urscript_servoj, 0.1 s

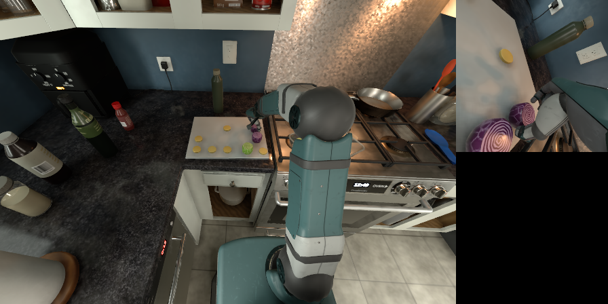R joints -4 28 99 11 -30, 681 35 965, 15 -29 -95, 89 45 0, 38, tips 15 10 124, 15 83 125, 6 44 74. Torso joints 592. Base. Head 0 50. Camera 17 173 1539, 64 0 -77, 0 -100 0
servoj([-0.0621, 0.4973, 1.7360, 0.1942, -0.5182])
rq_move(153)
set_thumb([0.015, 0.010, 0.124])
set_index([0.015, 0.083, 0.125])
set_middle([0.006, 0.044, 0.074])
set_torso([0.592])
set_base([0.000, 0.000, 0.0000])
set_head([0.0016, 0.8729])

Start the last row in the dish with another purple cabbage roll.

servoj([-0.0633, 0.5136, 1.7459, 0.1672, -0.5170])
rq_move(154)
set_base([0.000, 0.000, -0.0002])
